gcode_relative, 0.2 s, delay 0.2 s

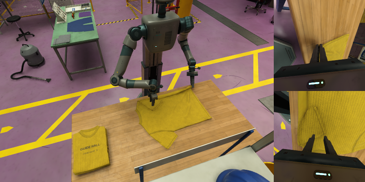R 423 -194 99, 0 0 -100, 100 0 0, 40. L 306 325 36, 64 -13 -76, 77 11 63, 4. Base. Camera 1207 -523 1248, -64 15 -75, 28 96 -4

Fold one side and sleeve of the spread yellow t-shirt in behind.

T1 G91 G1 X-1.4 Y2.7 Z-21.7
T2 G91 G1 X0.0 Y0.0 Z0.0 A0.0 B0.0 C0.0 S0.0
